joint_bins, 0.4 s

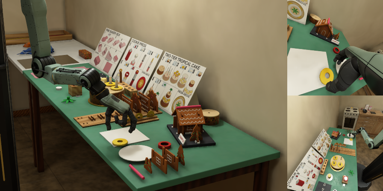R joints 58 2 96 21 -68 -36, 413 -367 83, 1 1 -100, 91 -42 0, 81, tips 19 6 149, 31 107 150, 8 106 150, -13 48 79. Torso joints 791. Base. Camera 53 -2196 855, 23 92 -32, 97 -25 0

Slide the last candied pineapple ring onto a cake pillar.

128 128 124 127 132 127 181 128 128 128 128 128 128 128 128 128 128 128 128 128 128 128 128
